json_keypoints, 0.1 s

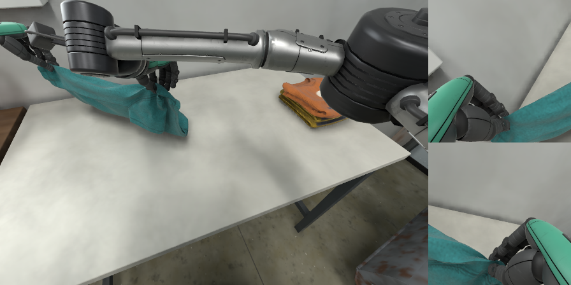R 574 102 194, 33 0 -94, 90 -29 32, 0, tips 16 37 125, 22 52 126, 4 51 125, -12 47 121, -28 49 109. L 688 402 195, 27 -21 -94, -88 35 -33, 0, tips 15 -41 126, 20 -55 127, 4 -51 126, -13 -47 122, -28 -49 109. Base. Head -4 36. Camera 175 -6 424, 67 -6 -74, -7 -100 1
{"right": {"points": [534.0, 102.7, 306.8, 564.9, 105.4, 190.4, 582.9, 99.5, 196.8], "thumb": [16.4, 37.5, 124.7], "index": [22.0, 52.0, 126.2], "middle": [4.3, 50.9, 124.8], "ring": [-12.2, 46.8, 121.4], "little": [-27.9, 48.7, 109.2]}, "left": {"points": [656.6, 426.5, 308.4, 679.7, 405.0, 192.1, 697.2, 398.0, 198.6], "thumb": [15.2, -40.7, 125.5], "index": [20.3, -55.0, 126.8], "middle": [4.1, -51.4, 126.4], "ring": [-12.8, -46.9, 121.6], "little": [-27.9, -48.6, 109.3]}, "base": [0.0, 0.0, 0.000], "head": [-0.068, 0.630]}

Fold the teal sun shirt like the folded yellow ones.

{"right": {"points": [546.9, 90.9, 320.5, 581.5, 93.4, 205.2, 599.9, 88.2, 212.3], "thumb": [17.6, 60.2, 115.3], "index": [20.0, 38.7, 121.0], "middle": [4.6, 45.8, 122.3], "ring": [-12.2, 46.7, 121.4], "little": [-27.9, 48.7, 109.3]}, "left": {"points": [656.4, 419.0, 322.7, 684.2, 397.4, 207.5, 701.8, 391.1, 214.7], "thumb": [17.2, -64.9, 116.0], "index": [19.9, -40.9, 120.9], "middle": [4.6, -44.1, 122.8], "little": [-27.8, -48.5, 109.3]}, "base": [0.1, 0.0, 0.000]}
